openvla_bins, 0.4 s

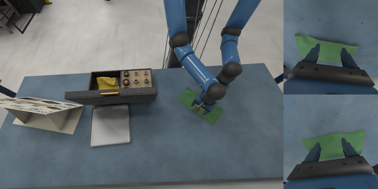R 339 80 759, 8 41 91, -74 -58 33, 68. L 416 4 794, -5 54 84, 75 58 -33, 68. Base. Camera 788, -4 -46 -89

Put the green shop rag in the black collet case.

128 130 133 128 127 126 186 125 131 132 128 128 128 185 128 128 128
